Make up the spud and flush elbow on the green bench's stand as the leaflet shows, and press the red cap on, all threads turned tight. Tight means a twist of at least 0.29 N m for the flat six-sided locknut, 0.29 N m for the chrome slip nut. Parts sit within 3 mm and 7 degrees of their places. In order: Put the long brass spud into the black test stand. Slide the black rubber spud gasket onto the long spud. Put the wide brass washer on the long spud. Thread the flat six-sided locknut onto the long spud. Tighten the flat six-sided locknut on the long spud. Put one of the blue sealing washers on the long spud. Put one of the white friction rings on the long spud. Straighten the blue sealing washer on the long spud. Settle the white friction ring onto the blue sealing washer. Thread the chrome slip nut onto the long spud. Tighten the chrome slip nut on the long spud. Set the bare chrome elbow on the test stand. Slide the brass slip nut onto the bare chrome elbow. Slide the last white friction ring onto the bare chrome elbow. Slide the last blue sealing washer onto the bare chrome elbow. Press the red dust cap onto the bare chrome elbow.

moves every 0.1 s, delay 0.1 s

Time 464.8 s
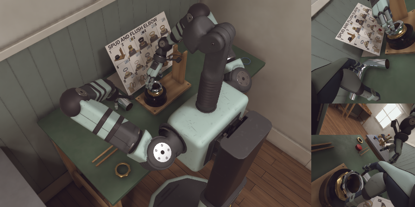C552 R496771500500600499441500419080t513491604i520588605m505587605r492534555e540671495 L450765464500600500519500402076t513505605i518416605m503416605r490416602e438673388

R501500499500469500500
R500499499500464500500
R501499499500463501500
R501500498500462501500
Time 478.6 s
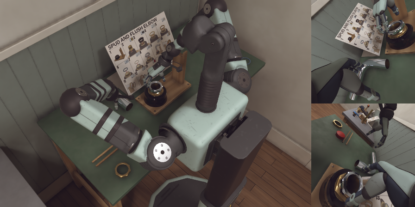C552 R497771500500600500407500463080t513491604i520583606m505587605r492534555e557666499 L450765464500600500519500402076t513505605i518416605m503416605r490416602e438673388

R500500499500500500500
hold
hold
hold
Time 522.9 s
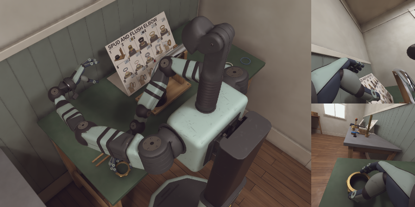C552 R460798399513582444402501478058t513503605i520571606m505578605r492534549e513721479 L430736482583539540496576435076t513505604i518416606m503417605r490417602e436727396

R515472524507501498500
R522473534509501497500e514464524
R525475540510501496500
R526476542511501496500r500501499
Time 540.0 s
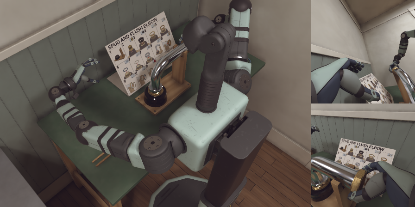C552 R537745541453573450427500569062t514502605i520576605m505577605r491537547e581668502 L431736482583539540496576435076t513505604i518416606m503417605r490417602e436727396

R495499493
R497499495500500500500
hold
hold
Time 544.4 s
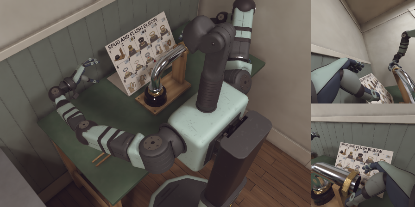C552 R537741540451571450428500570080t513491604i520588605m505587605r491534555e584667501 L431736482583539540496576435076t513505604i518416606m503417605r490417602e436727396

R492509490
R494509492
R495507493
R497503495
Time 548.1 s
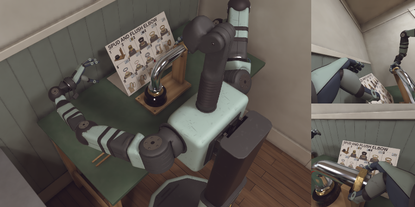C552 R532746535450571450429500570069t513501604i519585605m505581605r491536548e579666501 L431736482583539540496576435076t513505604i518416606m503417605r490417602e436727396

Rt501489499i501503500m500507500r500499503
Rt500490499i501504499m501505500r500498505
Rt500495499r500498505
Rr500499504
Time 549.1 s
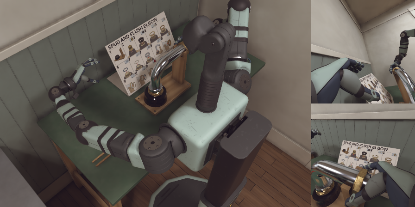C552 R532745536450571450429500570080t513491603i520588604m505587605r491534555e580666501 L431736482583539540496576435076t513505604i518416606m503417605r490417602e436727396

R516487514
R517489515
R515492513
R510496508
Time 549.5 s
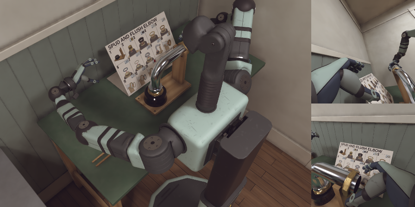C552 R539740542450571450429500570080t513491603i520588604m505587605r491534556e585667501 L431736482583539540496576435076t513505604i518416606m503417605r490417602e436727396

R504498502
hold
hold
hold
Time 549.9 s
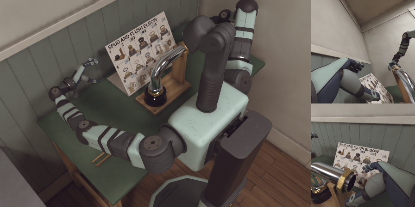C552 R541739544450571450429500570080t513491603i520588604m505587605r491534556e588669501 L431736482583539540496576435076t513505604i518416606m503417605r490417602e436727396

hold
hold
Ri499500500m499495500
Rt500499500i497501500m499479496
Ri495501500m499458480
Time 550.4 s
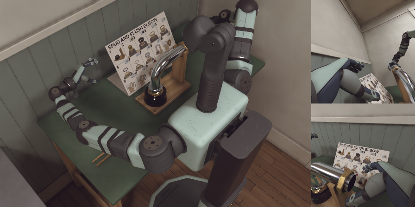C552 R541739544450571450429500570080t513491603i519588604m505584605r491534556e588669501 L431736483583539540496576435076t513505604i518416606m503417605r490417602e436727396

Rt500499500i494501500m500457462
Rt500499500
Rm500491478
Rm501498492
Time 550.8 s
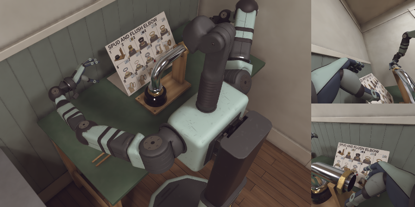C552 R541739544450571450429500570060t513489603i513588604m505537567r491534556e588669501 L431736482583539540496576435076t513505604i518416606m503417605r490417602e436727396

Rm501499495
R501500499t500502501i500498501
R506505501502500498500t500505501i500495501m500500499
R512511504504500496500t500508501i500492498
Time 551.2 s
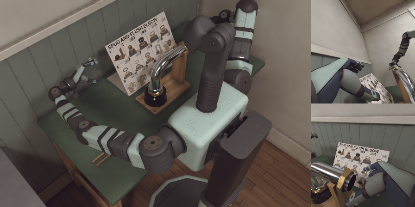C552 R542740545451571450429500570058t513490603i513586605m505536562r491534556e588669501 L431736482583539540496576435076t513505604i518416606m503417605r490417602e436727396

R521519508506500494500t500510497i500490493
R529527511508500493500t500510494i500490489
R533531512509500491500t500507494i500491489
R534532513510500490500i500491493
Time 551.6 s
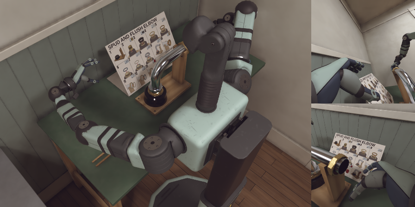C552 R554752550459581459429500570032t516508603i513571595m505536563r491534556e589674504 L431736483583539540496576435076t513505604i518416606m503417605r490417602e436727396

R534533514510500490500i501491496
R534532513510500491500t499495490i501491499
R535533513510500490500t499499488i501490500
R535533514510500490500t500505491i501495500
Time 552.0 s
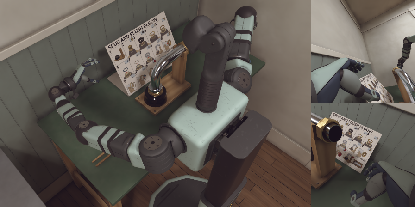C552 R569767557472592471429500570029t513506596i514559592m505536563r491534556e591683507 L431736482583539540496576435076t513505604i518416606m503417605r490417602e436727396

R534533514510500490500t501509494i501495500
R534533513510500490500t501510497
R534533513510500490500t501510499
R535533513510500490500t501510500
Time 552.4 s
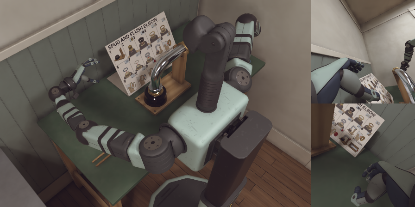C552 R583780563484597483429500570018t514515591i515555592m505536563r491534556e594691508 L431736483583539540496576435076t513505604i518416606m503417605r490417602e436727396

R532531513510500491500t501506500i500499500
R529528511509500492500t500501499i501494498m500500499r500500499
R522521508507500494500t500498500i500499500m500500499r501500500
R514513505505500496500t500501500m500501500
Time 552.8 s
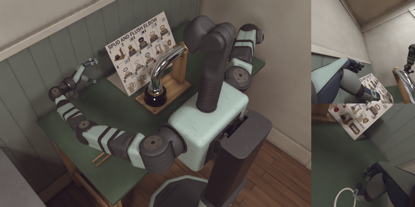C552 R597795570498600497429500570010t514521590i515551591m505536562r491534555e601706508 L431736483583539540496575435076t513505604i518416606m503417605r490417602e436727396

R507505502i499500500m500500501
R502500499501500499500t501508497i501494497m500500498r500500498
Rt500502500i500501500m500499500r499500500
hold
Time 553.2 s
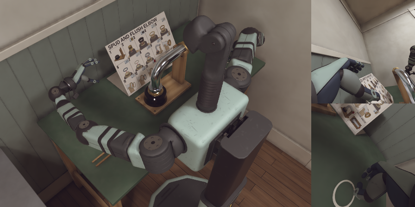C552 R599797571500600500429500570005t515526589i515549590m505537561r492534555e601708507 L431736482583539540496576435076t513505604i518416606m503417605r490417602e436727396

Rt500499501m500500501r500500501
hold
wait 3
R498499498
hold
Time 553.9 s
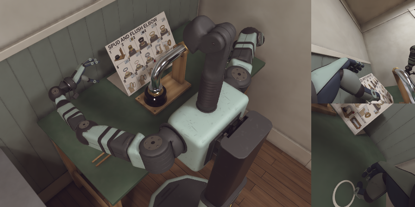C552 R599797571500600500429500570007t515525590i515553591m505536562r492534555e601708507 L431736482583539540496576435076t513505604i518416606m503417605r490417602e436727396

hold
R500498498
hold
R500500498
R500507498
R501514498
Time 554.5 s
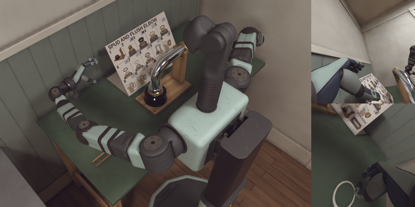C552 R599797571500600500429500570007t515525590i515553591m505536562r492534555e601708507 L431736482583539540496576435076t513505604i518416606m503417605r490417602e436727396

R501517498
R501516498
R500513498
R500510498
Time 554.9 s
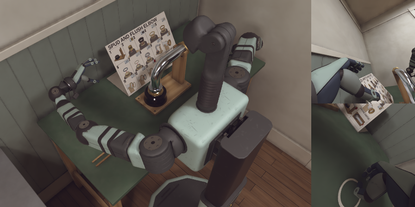C552 R599804571500600499429500570007t515525590i515553591m505536562r492534555e602715506 L431736483583539540496575435076t513505604i518416606m503417605r490417602e436727396

R500505498
hold
hold
hold
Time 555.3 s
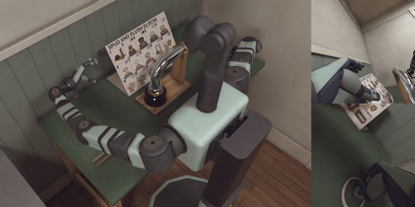C552 R599807571500600500429500570007t515525590i515553591m505536562r492534555e603719505 L431736482583539540496576435076t513505604i518416606m503417605r490417602e436727396

Rt500501500i500499501
Rt500505500i500496501
hold
Ri500496500
Rt500502500i501496500
Rt500502500i501496500
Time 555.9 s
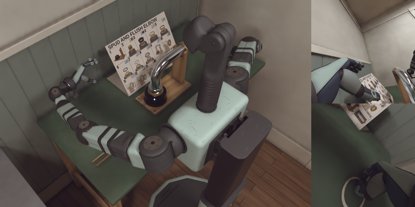C552 R599807571500600500429500570000t515530590i515549591m505536562r492534555e603719505 L431736482583539540496576435076t513505604i518416606m503417605r490417602e436727396

Rt500502500i500496501
Rt500503500i500496500
Rt500504500i500496500
hold
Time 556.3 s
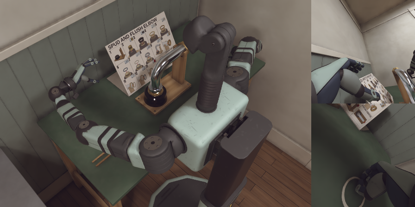C552 R599807571500600500429500570000t515532590i516545591m505536562r492534555e603719505 L431736482583539540496576435076t513505604i518416606m503417605r490417602e436727396

Rt500501499i500498499
Rt501503497i501496497m500500498r500500498
Rm500500497
Rt500504498i501496498r500500497
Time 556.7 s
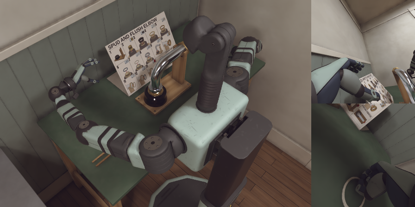C552 R599807571500600500429500570000t515532590i516545591m505536561r492534554e603719505 L431736482583539540496576435076t513505604i518416606m503417605r490417602e436727396

Rm500500497
hold
Rm500500497r500500498
hold
R499497498
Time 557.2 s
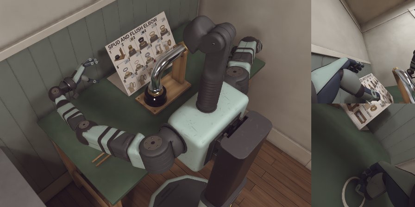C552 R599807571500600500429500570000t515532590i516545591m505536557r492534552e603719505 L431736482583539540496576435076t513505604i518416606m503417605r490417602e436727396

R499494498m500501498r500501498
R499491499
R500490498
R500486498
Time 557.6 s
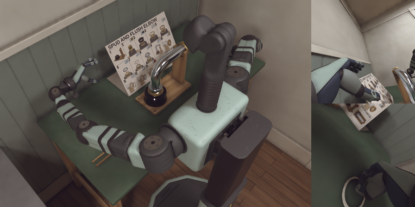C552 R599805571500600500429500570000t515532590i516545591m505537555r492535549e602715506 L431736483583539540496576435076t513505604i518416606m503417605r490417602e436727396

R499482498r500501499
R499482498
R500485499
R500491499
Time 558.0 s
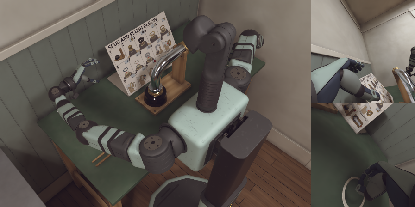C552 R599798571500600500429500570000t515532590i516545591m505537554r492535548e602709507 L431736482583539540496576435076t513505604i518416606m503417605r490417602e436727396

R500496498
hold
hold
hold
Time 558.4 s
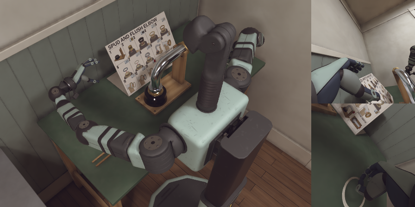C552 R599797571500600500429500570000t515532590i516545591m505537554r492536548e601708507 L431736482583539540496576435076t513505604i518416606m503417605r490417602e436727396

R493493496496505500500
R485487494491511500500
R476480491486516499500
R472476488482520499500
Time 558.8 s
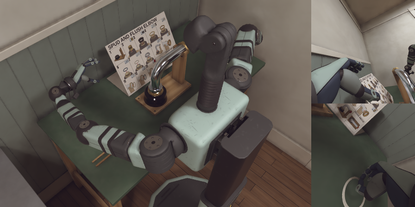C552 R595794569499600490437507577000t515532590i516545591m505537554r492536548e594699509 L431736482583539540496576435076t513505604i518416606m503417605r490417602e436727396

R469472488481523499500
R470472487480524499500
R469472487479524499500
R469473487479524500500
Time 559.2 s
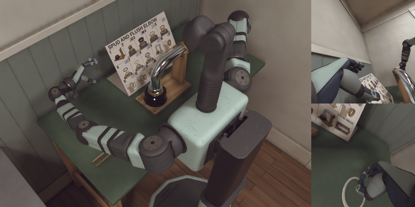C552 R583784564493594467462528588000t515532590i516545591m505537554r492536548e584686509 L431736482583539540496576435076t513505604i518416606m503417605r490417602e436727396

R468473487480524500500
R468474486480523499500
R468474486479523499500
R468473486479524500500
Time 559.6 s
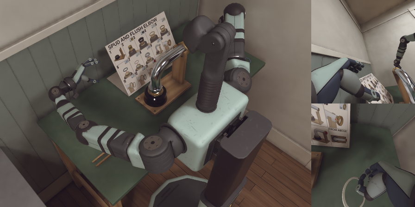C552 R567771557475578442497559581000t515532590i516545591m505537554r492536548e578676506 L431736483583539540496576435076t513505604i518416606m503417605r490417602e436727396

R469473486479524500500
R470474485480524500500
R471475485480523500500
R472477485482521500500
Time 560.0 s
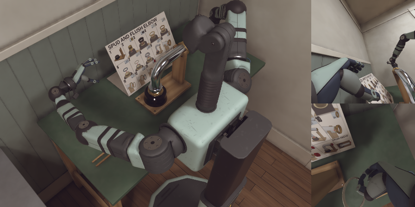C552 R553759551451558435522581555000t515532590i516545591m505537554r492536548e579672504 L431736483583539540496576435076t513505604i518416606m503417605r490417602e436727396

R478482489486516499500
R486488492490511500500
R493493495495506500500
hold
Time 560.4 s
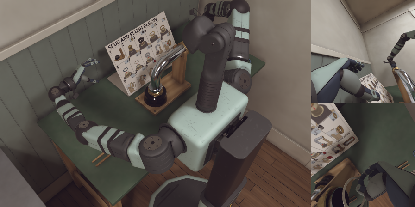C552 R544752548438546436532589533000t515532590i516545591m505537554r492536548e581671504 L431736482583539540496576435076t513505604i518416606m503417605r490417602e436727396

hold
hold
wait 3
R502500498
hold
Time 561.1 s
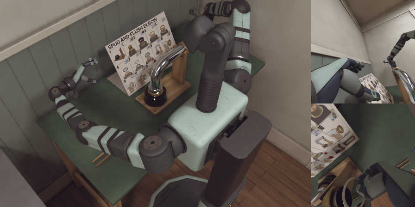C552 R544752547437545437532589532000t515532590i516545591m505537554r492536548e581671504 L431736483583539540496576435076t513505604i518416606m503417605r490417602e436727396

hold
hold
R495499495500499500500
R492499491501499500500
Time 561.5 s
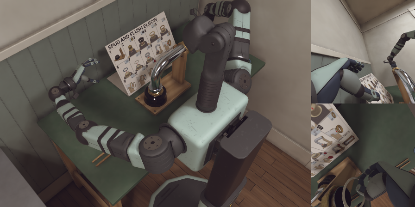C552 R544752547437545437532589532000t515532590i516545591m505537554r492536548e581671504 L431736483583539540496576435076t513505604i518416606m503417605r490417602e436727396

R492499490
R494499491
R494499492
R495499493
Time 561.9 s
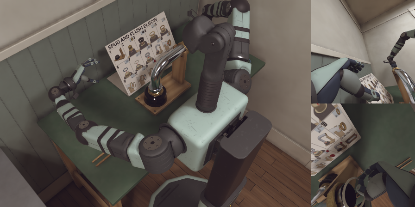C552 R541752544438546437532589533000t515532590i516545591m505537554r492536548e580668502 L431736482583539540496576435076t513505604i518416606m503417605r490417602e436727396

R496500495
R498501497t501504498
hold
hold
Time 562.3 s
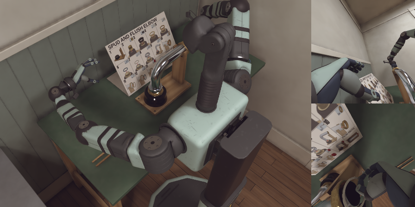C552 R539753543438546437532589533000t515532590i516545591m505537554r492536548e579668502 L431736482583539540496576435076t513505604i518416606m503417605r490417602e436727396

hold
Rt501502499i500498499
Rt499500500i500499500
Rt500499500i500501500
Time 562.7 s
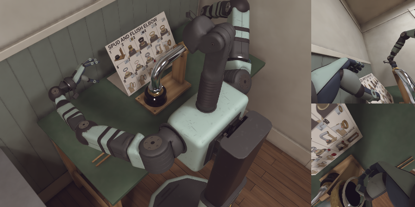C552 R539753543438546437532589533000t515532590i516545592m505537554r492536548e579668502 L431736482583539540496576435076t513505604i518416606m503417605r490417602e436727396

hold
R500499498t500498500i500502500
Rt500495500i499506500m500499504r500499503
Rt500493500i499509500m500500505r500499504
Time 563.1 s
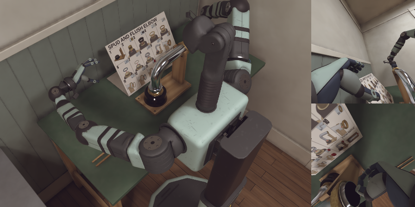C552 R539753543438546437532589533000t515530591i516546592m505537554r492536548e579668502 L431736483583539540496576435076t513505604i518416606m503417605r490417602e436727396

Rt500495500i499507500m500500505r500499505
Rm500500504r500499504
Rr500499503
Rm500500502
